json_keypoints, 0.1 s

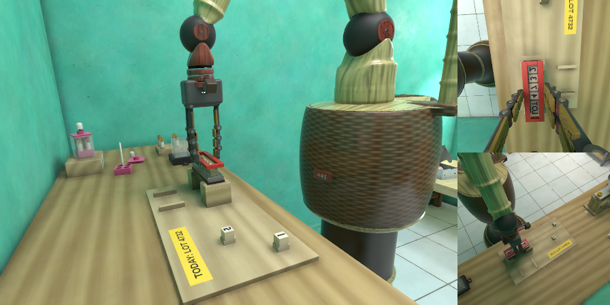R 497 -131 121, 0 0 -100, 98 -19 0, 43. Camera 811 464 295, -52 -81 -26, -83 55 -4
{"arm": {"points": [496.8, -130.6, 240.6, 466.0, -124.6, 120.6, 527.5, -136.8, 120.6]}}

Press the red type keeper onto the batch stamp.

{"arm": {"points": [494.6, -129.8, 240.3, 470.1, -125.3, 119.8, 522.9, -135.7, 120.7]}}
